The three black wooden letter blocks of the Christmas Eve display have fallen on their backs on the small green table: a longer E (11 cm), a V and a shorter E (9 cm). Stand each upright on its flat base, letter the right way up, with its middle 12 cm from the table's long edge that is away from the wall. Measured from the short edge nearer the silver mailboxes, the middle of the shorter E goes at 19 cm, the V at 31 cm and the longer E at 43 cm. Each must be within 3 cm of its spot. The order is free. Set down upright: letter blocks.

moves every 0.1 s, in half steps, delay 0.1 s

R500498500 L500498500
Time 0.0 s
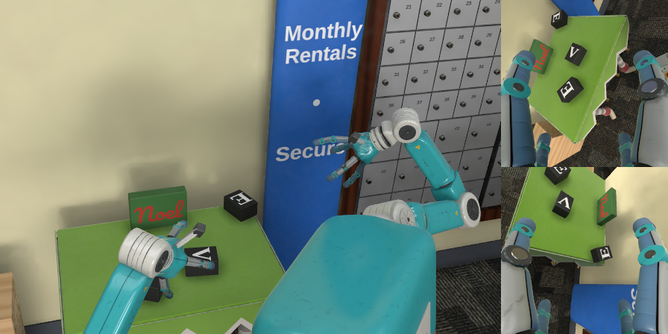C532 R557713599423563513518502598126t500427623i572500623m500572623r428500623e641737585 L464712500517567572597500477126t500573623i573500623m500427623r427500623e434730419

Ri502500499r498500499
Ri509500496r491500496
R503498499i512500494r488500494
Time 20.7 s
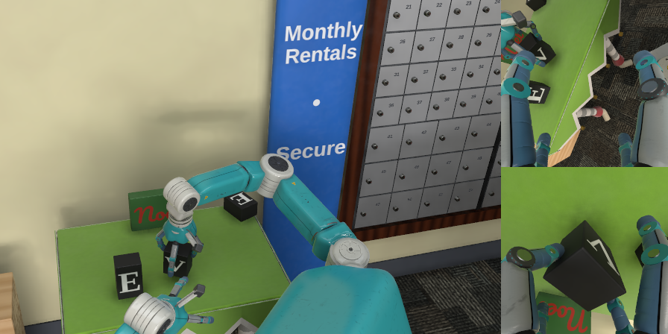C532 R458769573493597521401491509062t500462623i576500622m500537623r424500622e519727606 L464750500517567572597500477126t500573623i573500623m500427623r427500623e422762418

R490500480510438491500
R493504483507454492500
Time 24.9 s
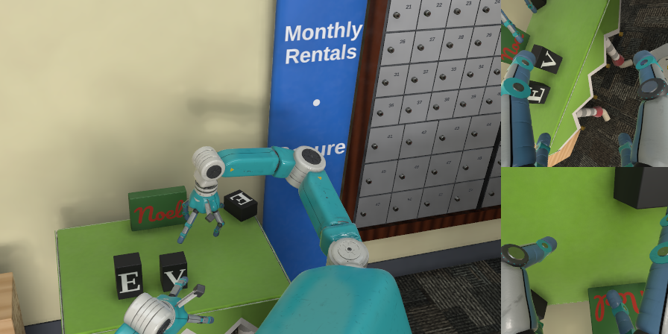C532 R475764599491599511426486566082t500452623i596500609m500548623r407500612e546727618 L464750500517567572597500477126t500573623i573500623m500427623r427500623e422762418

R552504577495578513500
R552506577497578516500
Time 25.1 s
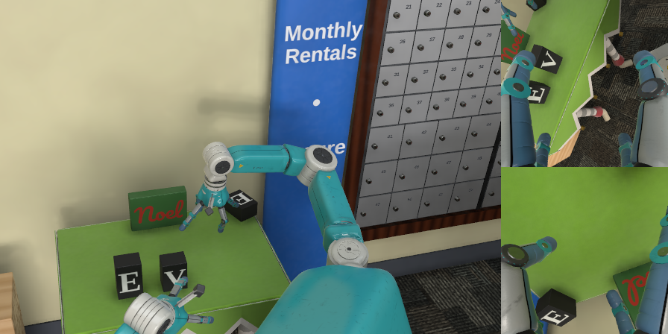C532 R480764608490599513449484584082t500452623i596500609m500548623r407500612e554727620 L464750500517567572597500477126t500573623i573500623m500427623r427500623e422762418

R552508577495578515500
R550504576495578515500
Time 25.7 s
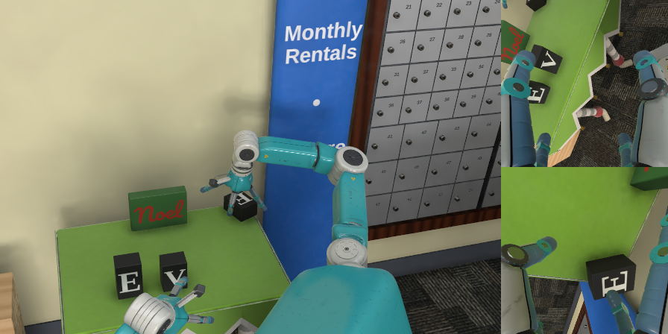C532 R496767633486598517535489593082t500452623i596500609m500548623r407500612e575728620 L464750500517567572597500477126t500573623i573500623m500427623r427500623e422762418

R547510571494570517500
R536516561493558514500
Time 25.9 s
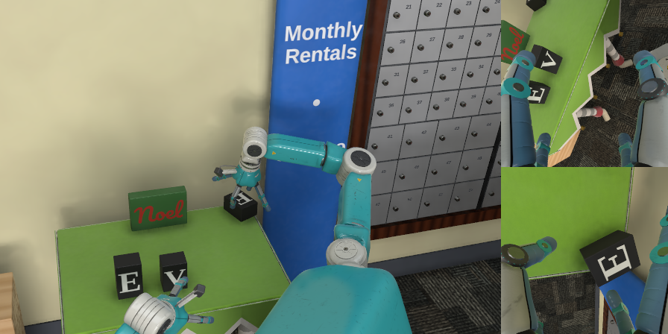C532 R500768639485597518554493584082t500452623i596500609m500548623r407500612e578728619 L464750500517567572597500477126t500573623i573500623m500427623r427500623e422762418

R526520547494544511500
R515522530498526506500
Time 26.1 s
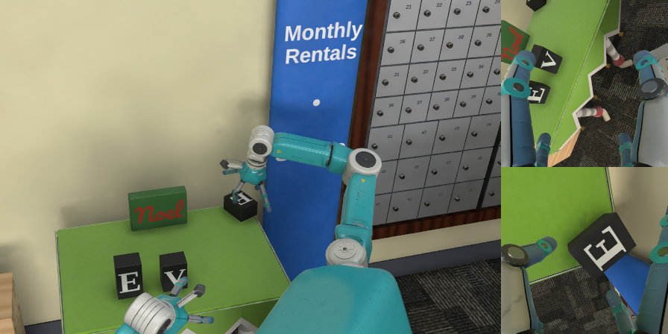C532 R504771647484597519572499569082t500452623i596500609m500548623r407500612e582728619 L464750500517567572597500477126t500573623i573500623m500427623r427500623e422762418

R507518517501512503500
R501510504499504502500
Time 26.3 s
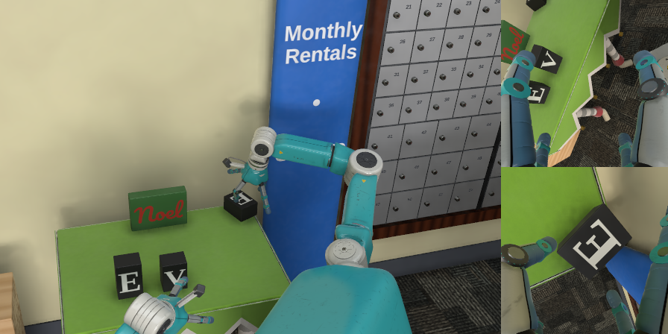C532 R505773649484597519576500565082t500452623i596500609m500548623r407500612e583729618 L464750500517567572597500477126t500573623i573500623m500427623r427500623e422762418

hold
hold
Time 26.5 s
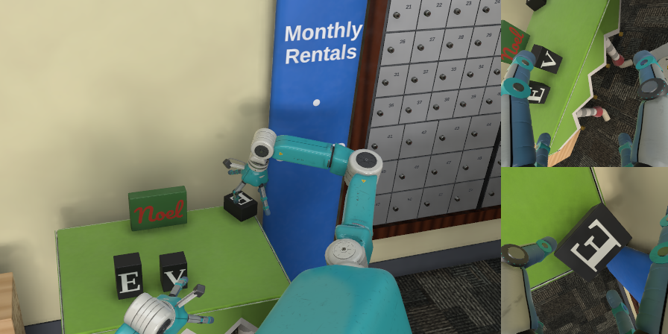C532 R504774649483597519576500565082t500452623i596500609m500548623r407500612e583729619 L464750500517567572597500477126t500573623i573500623m500427623r427500623e422762418

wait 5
R498506499
R496518501
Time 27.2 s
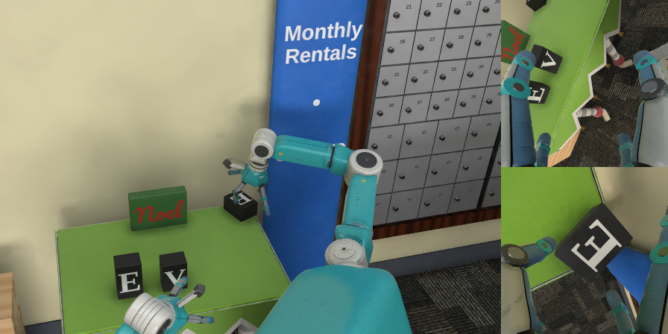C532 R504774649483597519576500565082t500452623i596500609m500548623r407500612e583729619 L464750500517567572597500477126t500573623i573500623m500427623r427500623e422762418

R494534504
R494542506
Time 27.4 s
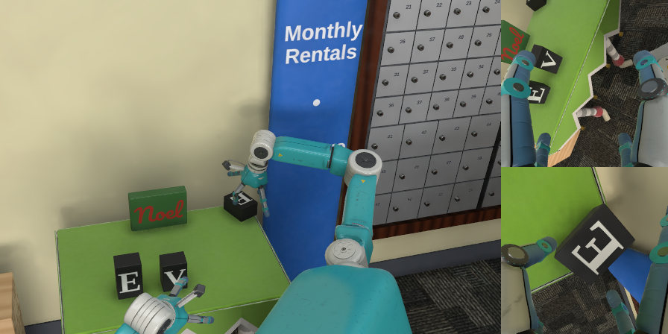C532 R504777649483597519576500565082t500452623i596500609m500548623r407500612e582730619 L464750500517567572597500477126t500573623i573500623m500427623r427500623e422762418

R496544507
R497538503
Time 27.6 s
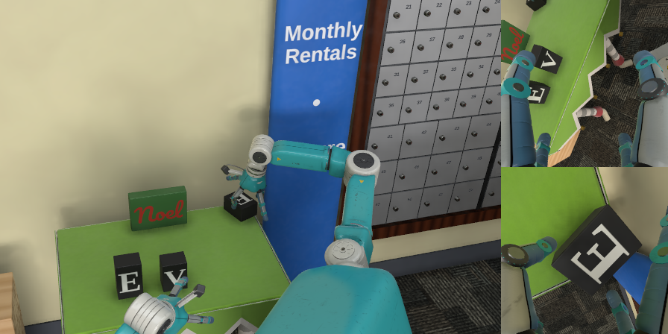C532 R503783650483597519576500565082t500452623i596500609m500548623r407500612e582731619 L464750500517567572597500477126t500573623i573500623m500427623r427500623e422762418

R500526500
R500514500
